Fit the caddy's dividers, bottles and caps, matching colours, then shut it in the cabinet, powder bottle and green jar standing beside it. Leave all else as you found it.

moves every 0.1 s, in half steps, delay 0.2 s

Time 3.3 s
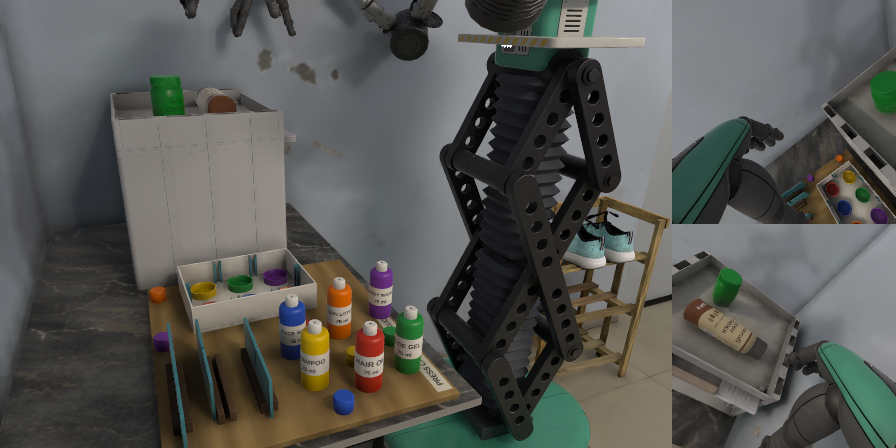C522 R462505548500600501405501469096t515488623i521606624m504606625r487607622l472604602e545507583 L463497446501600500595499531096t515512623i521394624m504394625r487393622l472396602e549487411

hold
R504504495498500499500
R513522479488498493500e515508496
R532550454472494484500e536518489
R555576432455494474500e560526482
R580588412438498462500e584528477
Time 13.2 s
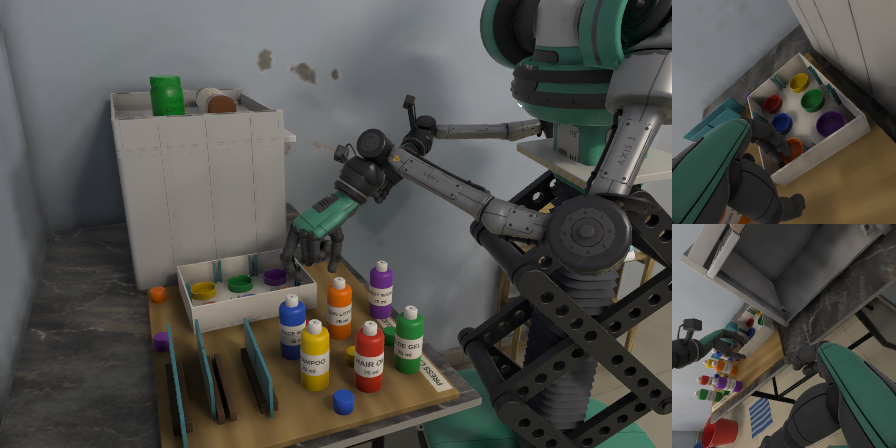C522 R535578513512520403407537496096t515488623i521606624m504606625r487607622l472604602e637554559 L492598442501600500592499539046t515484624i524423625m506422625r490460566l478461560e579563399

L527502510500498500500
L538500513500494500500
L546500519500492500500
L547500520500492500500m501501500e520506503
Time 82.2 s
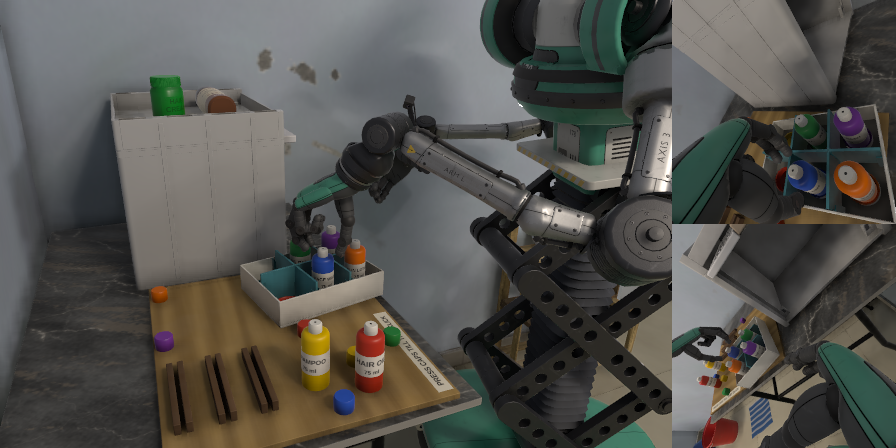C522 R535578513512520403407537496096t515488623i521606624m504606625r487607622l472604602e637554559 L495582436501600502590500456044t515482624i524424625m506423625r490459564l479461559e586558385

L496500398
L496500398
L496500398497500500500
L496500400e518482476
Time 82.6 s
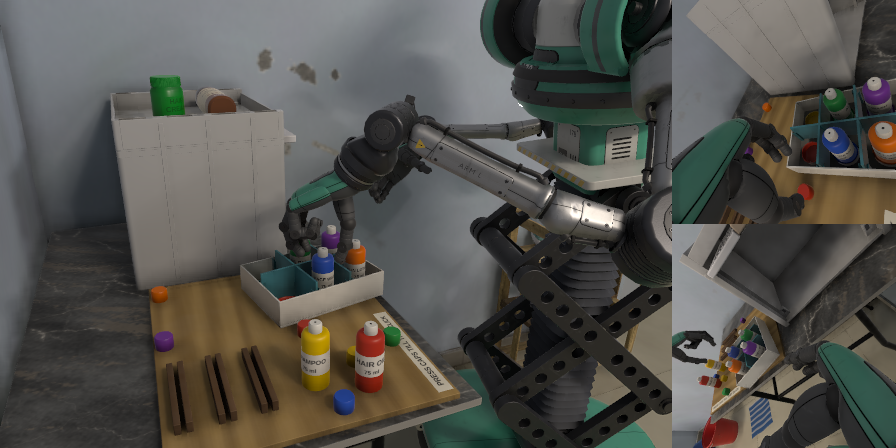C522 R535578513512520403407537496096t515488623i521606624m504606625r487607622l472604602e637554559 L495578417501600501590500456045t515483624i524423625m506423625r490459566l479461559e590553376

L495500402
L496500415
L497500433
L498500459
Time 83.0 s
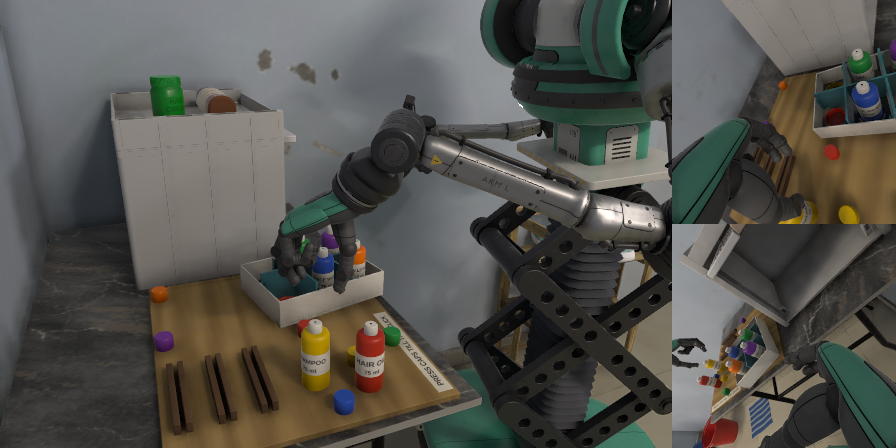C522 R535578513512520403407537496096t515488623i521606624m504606625r487607622l472604602e637554559 L494578396501600501590499456045t515483624i524423625m506423625r490459566l479461559e594549370

L499500482
hold
hold
L502516501
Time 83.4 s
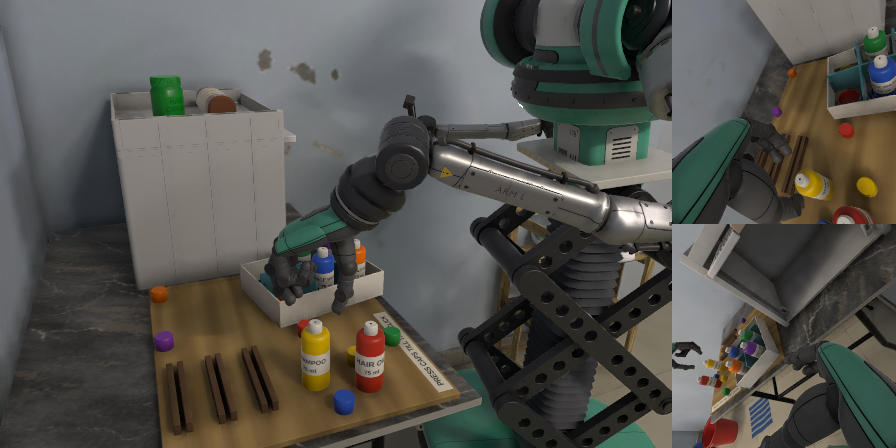C522 R535578513512520403407537496096t515488623i521606624m504606625r487607622l472604602e637554559 L494578386501600501590499456045t515483624i524423625m506423625r490459566l479461559e595547368

L502536501
L500546500498500499500
L500546500
L500542500
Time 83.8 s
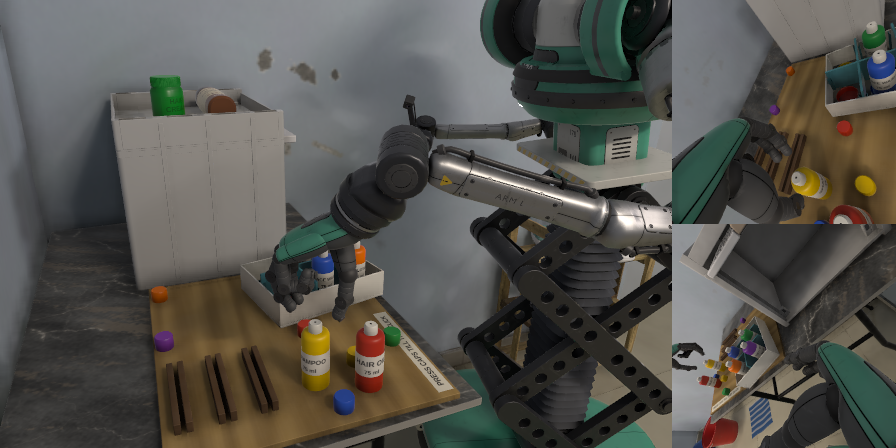C522 R535578513512520403407537496096t515488623i521606624m504606625r487607622l472604602e637554559 L494582386501600500590499456045t515483624i524423625m506423625r490459566l479461559e596548369

L502538501
L500520500
L500506500
hold
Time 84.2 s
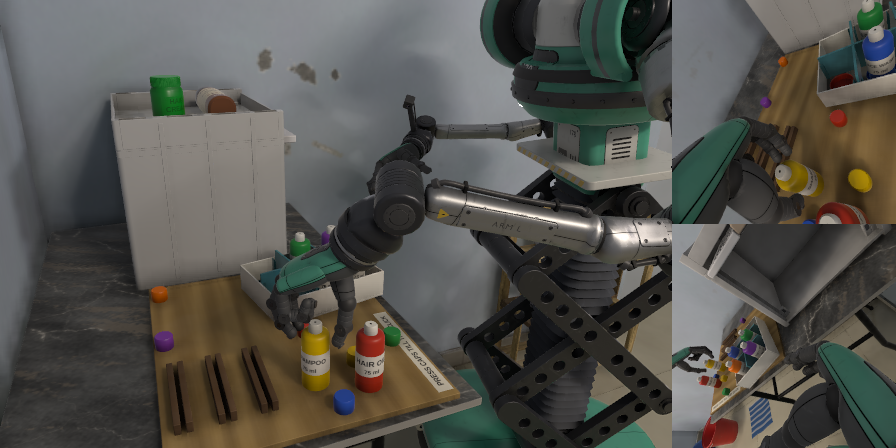C522 R535578513512520403407537496096t515488623i521606624m504606625r487607622l472604602e637554559 L494591386502600500590498456045t515483624i524423625m506423625r490459566l479461559e596550371

Lt500497500i500502500m500503500
Lt500491500i500508500m500508500
L500500500t500488500i500511500m500512500
Lt500498500i499500500m500501500
Lt501493499i499501500m500502499r500500499l500500499
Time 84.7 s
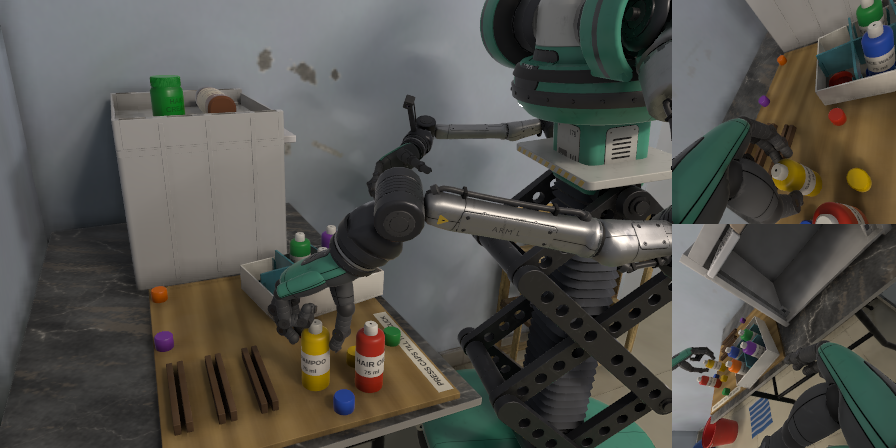C522 R535578513512520403407537496096t515488623i521606624m504606625r487607622l472604602e637554559 L494592386502600500590498456035t515478624i524428625m506428625r490459566l479461559e597550371

Lt502484496i499505499m500505498r500500497l501500497
Lt502480494i499509498m499509497
Lt501483495i499509498m499509497r500500497l501499497
Lt501481494i499512497m500512496r500500497
